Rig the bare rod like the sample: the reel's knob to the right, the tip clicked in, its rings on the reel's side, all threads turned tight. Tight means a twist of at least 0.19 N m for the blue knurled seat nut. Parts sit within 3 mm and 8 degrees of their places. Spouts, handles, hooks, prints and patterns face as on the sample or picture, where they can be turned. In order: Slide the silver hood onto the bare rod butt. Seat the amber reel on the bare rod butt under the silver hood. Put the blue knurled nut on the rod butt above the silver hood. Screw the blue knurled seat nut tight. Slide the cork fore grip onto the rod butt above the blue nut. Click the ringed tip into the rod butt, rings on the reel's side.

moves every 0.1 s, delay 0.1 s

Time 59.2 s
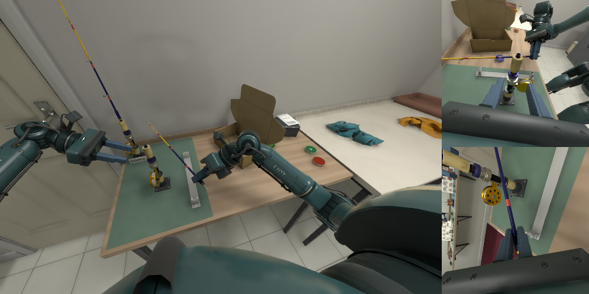C541 R479605324424564487544565562010e576602294 L427586335589545509510500400043e381572255 E483541

R495463508506478523500 L501486502500502505500
R488462510507480524500 L500485503499502505497
R481463510508482525500 L499484503499502505500
R476465510509484526500 L500483503500502505500
R471467510509486527500 L500483502500502506500
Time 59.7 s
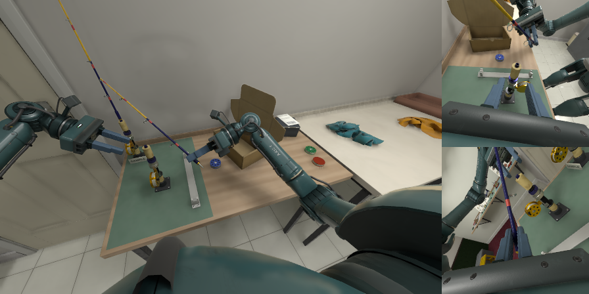C541 R473585329413531462489562577010e568601300 L426578336584554506506501400040e381566259 E483541

R468468511510489528500 L500484502499502506500
R465470510510492529500e450496505 L500485502499502505500
R462472510510494529500 L501487502500502504500
R459476509510497529500 L501490501500502503500
R460481508509499527500 L501493501499501503500
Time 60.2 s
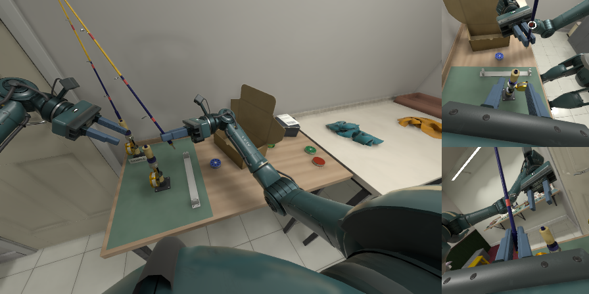C541 R454569335414493449449530581010e543598304 L427571337579561502503501400040e383560264 E483541

R465489505507501523500 L502495501499501502500
R471494502506502519500 L502497501500501501500
R481500500504502513500
R491502499502501507500 L501499500500500501500
R497503499
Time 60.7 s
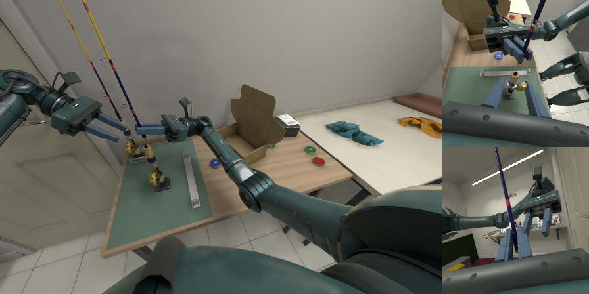C541 R439565337420470448445502583010e524592304 L427569338577564501501500400040e384557266 E483541

hold
R500501500500500500500
R500500500
hold
hold
R499501500
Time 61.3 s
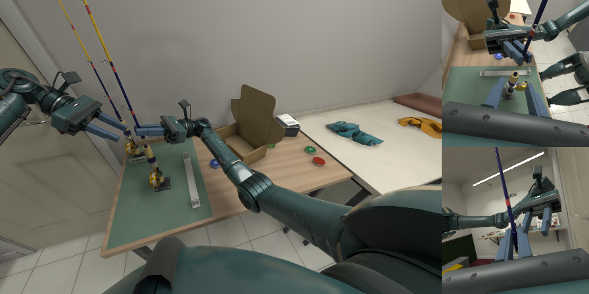C541 R439565337421469448445501584010e523592303 L428569338577564501501500400040e384557266 E483541

R499502501
R498503501
R497503501
R496504501
R497505501
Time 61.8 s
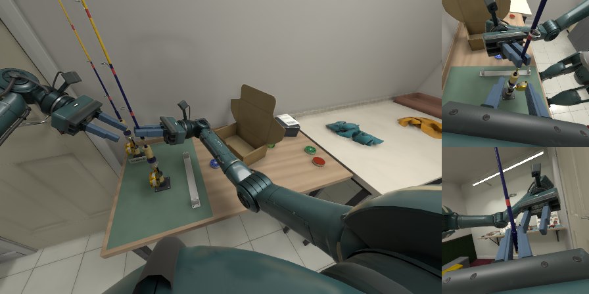C541 R437567337421469448445501584010e522591304 L428569338577564501501500400040e384557266 E483541

R499505501
R500505500
R500506500
R499507500
R499506500
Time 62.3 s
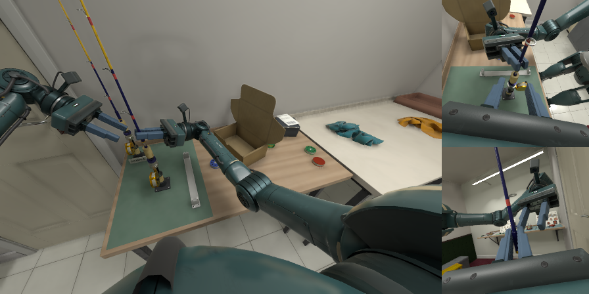C541 R437570337421469448445501584010e522591304 L428569338577564501501500400040e384557266 E483541

R499505500
R499505500
R499505500
R499504500
hold
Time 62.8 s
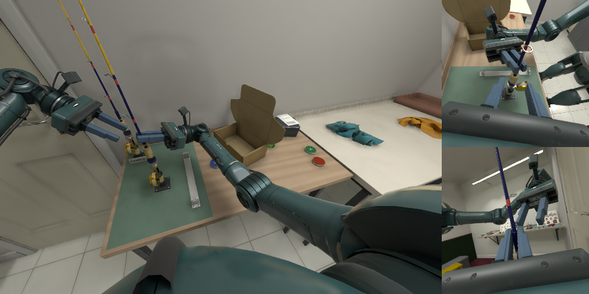C541 R437572337420469448445501584010e522591304 L428569338577564501501500400040e384557266 E483541

hold
hold
R499500500501500500513
R500500500
hold
hold
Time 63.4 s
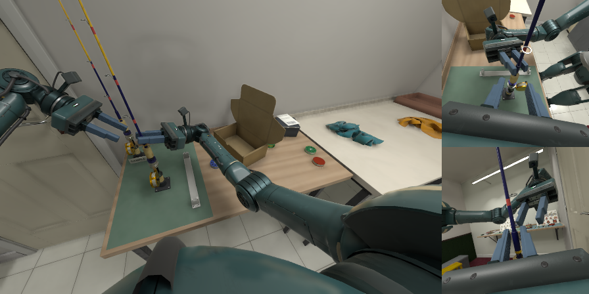C541 R437573337420470448445500584023e522591304 L428569338577564501501500400040e384557266 E483541

R502500501 L502501500500500500497
R504500503 L505502500500500501497
R509500507 L509505500500501501497
R515500511 L514507500
R520500514500501500518 L517509501500500500496
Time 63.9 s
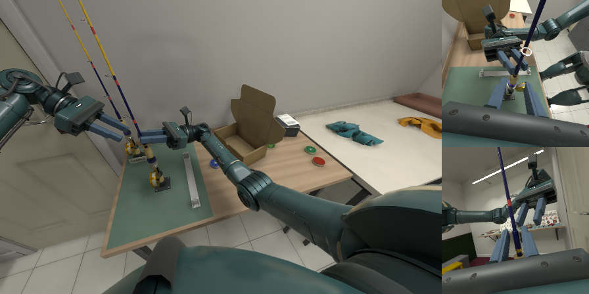C541 R439573339420470448445500583023e523590305 L430570338576565500501500400034e384558266 E483541

R525500517500503500500 L518509501
R528501520500505500535 L517509501500501500497
R528501520500505500500 L516508500
R526500518500504500519 L514507500
R522500516500503500500 L512506500
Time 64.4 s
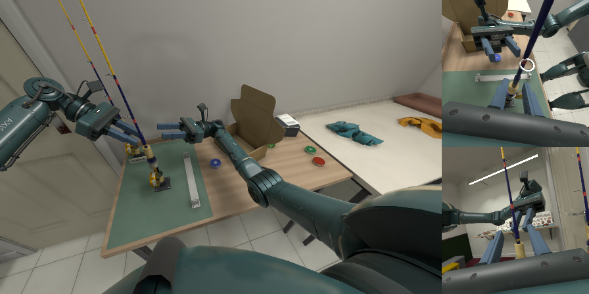C541 R452573348417470453450500587050e531592307 L439574338576565500499500400027e386561267 E483541

R516500512500503501500 L510505501
R511500508 L507504501
R506500504500501500500 L504502500500500501497
hold
L500499500500500500500
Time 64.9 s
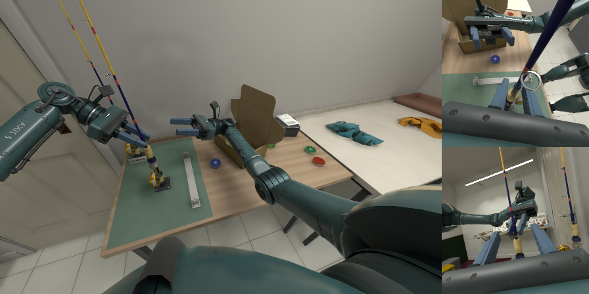C541 R461573354416469456454500589060e536591309 L443577338576565500500500400024e387563267 E483541

hold
L500500500500500500476
hold
hold
hold
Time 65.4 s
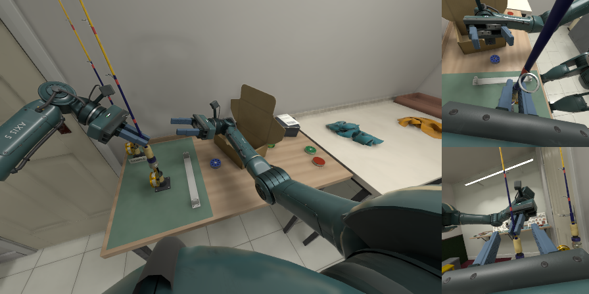C541 R461573354415469456454500589060e536592309 L443577338576565500499500400011e387563267 E483541

hold
hold
L499500501500496500500
L499500502500490500500
L499500503500482500500
L499500503500474500500
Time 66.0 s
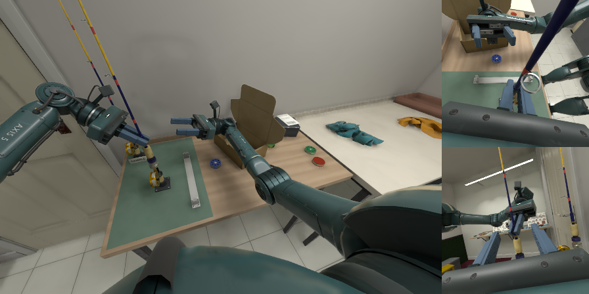C541 R461573354415469456454500589060e536592309 L443577338576565504506500400010e385563266 E483541

L498500504500469500500
L498500504500467500500
L497501504500466500500
L497501503500466500500
L497501503499467500500
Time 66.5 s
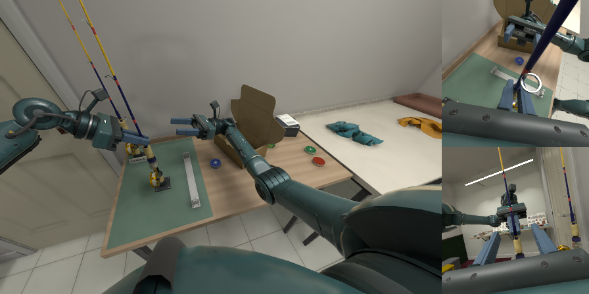C541 R461573354415469456454500589060e536592309 L443577339561566544558500419010e376564252 E483541

L497502502499467500500
L497502502499466500500
L497502501499466500500
L498502501499466500500
L497502501499466500500
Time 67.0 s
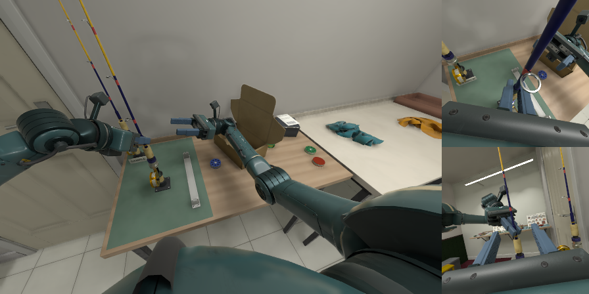C541 R461573354415469456454500589060e536591309 L442576340524565572595501468010e376562252 E483541

L497502500499467500500
L498502500499470500500
L499502500499478500500
L500503500499487499500
L500506500498494499500
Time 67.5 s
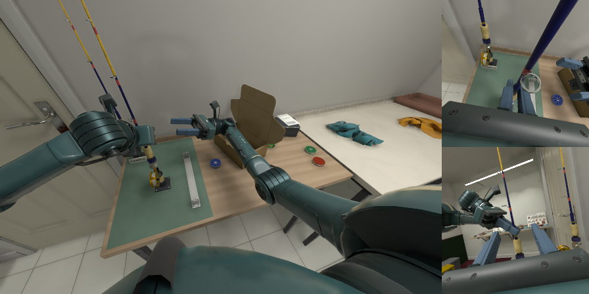C541 R461573354415469456454500589060e536592309 L440576340482565574597501523010e386564266 E483541

L501509500
L501514501497500499500
L500518501496501499500
L500523501494501499500
L500526502
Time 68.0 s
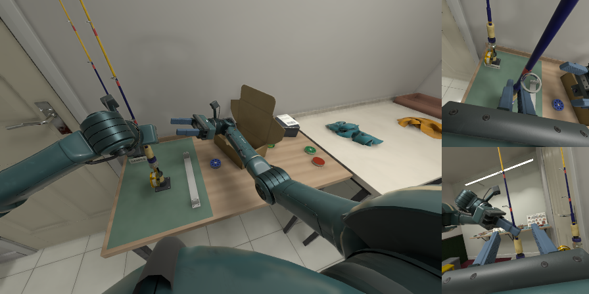C541 R461573354415469456454500589060e536592309 L440577341478565573596500528010e388565268 E483541

L501527502494501499500
hold
L501521501495501499500
L501513501496501499500
L501506500497501500500
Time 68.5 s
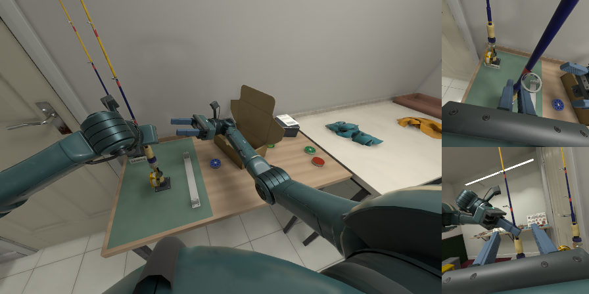C541 R461573354415469456454500589060e536592309 L439576341479565573596500528010e388565269 E483541

L501500500499501500500
L502499500
hold
L502498500
hold
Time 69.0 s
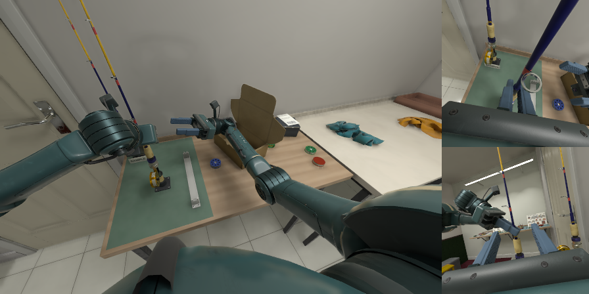C541 R461573354415469456454500589060e536591309 L440576340478565573596500528010e388565268 E483541

hold
L502497500
L502496499
L502495499
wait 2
L501498500500501500513
L501500499
L502501495e498497499
L502502490499500500508e497493499
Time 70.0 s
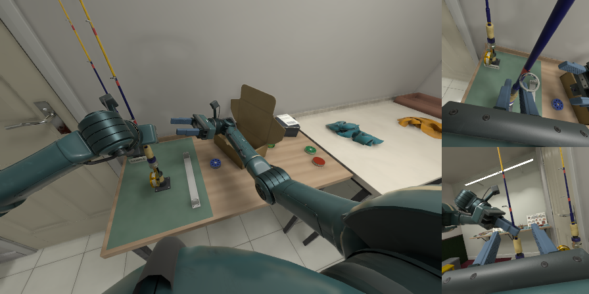C541 R461573354415469456454500589060e536591309 L440576340479564574596500528021e388565268 E483541

L500501484499499500500e494489497
L495501481500497500522e490488493
L477501483500495500500e483491482
L461501485500493500522e476494471
L455501488500493500500e478497468
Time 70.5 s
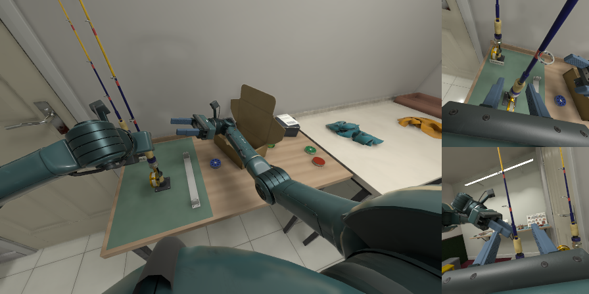C541 R461573354415469456454500589060e536591309 L436577333476565572595500532047e382560263 E483541

L460500491500494500500e482497471
L471500494500495500500
L483500497500496500500
L492500499
hold
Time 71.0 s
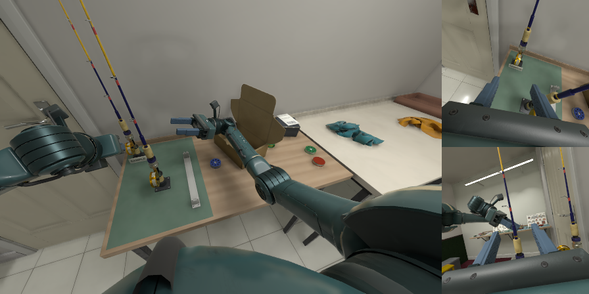C541 R461573354415469456454500589060e536591309 L418576328469564570591500541060e374558251 E483541

hold
hold
L499503501500504501496
L498508502499510502485
L497517503498519502500
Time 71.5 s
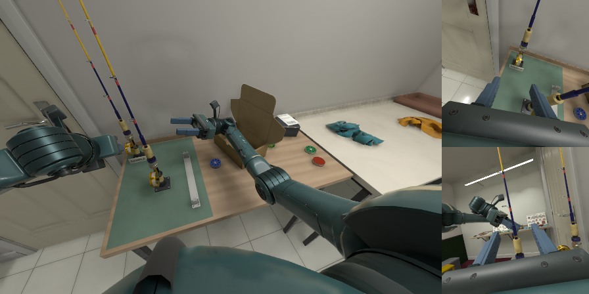C541 R461573354415469456454500589060e536591309 L417577329470564571592501538053e373558249 E483541

L498526504497526501482
L502534502497531500500
L508539498498534499479
L516540492498534498500
L523539488497534498492e496498482
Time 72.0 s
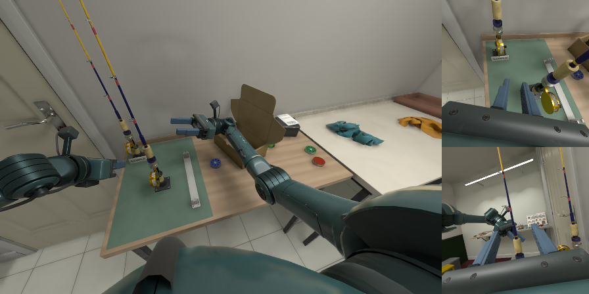C541 R461573354415469456454500589060e536591309 L420594329508568573599503486017e368559232 E483541

L530536486497532499500e499499495
L532530487498529500500
L526521491499521500500
L516512496500512500500
L508505499
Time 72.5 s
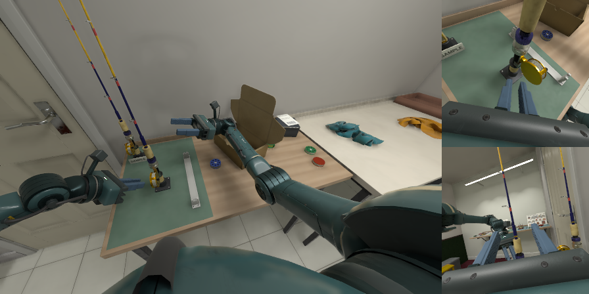C541 R461573354415469456454500589060e536591309 L434610323542570557581500441014e368561230 E483541

hold
hold
hold
L502500501
L505500502
L508501503
